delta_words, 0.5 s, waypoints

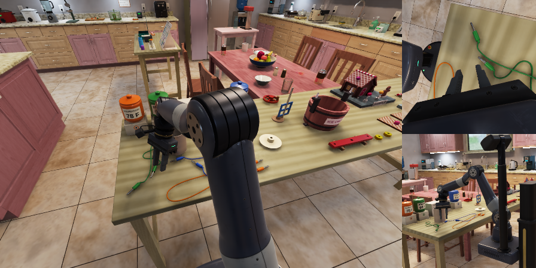R -157 512 431, -20 93 -32, -76 6 65, 34. Base. Head -14 40. Camera 588, 0 64 77, 100 0 0

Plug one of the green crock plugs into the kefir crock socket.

R left 84 down 7 near 26 tipnear 9 ccw 6 tipleft 11 close 5 B500500500 E499500
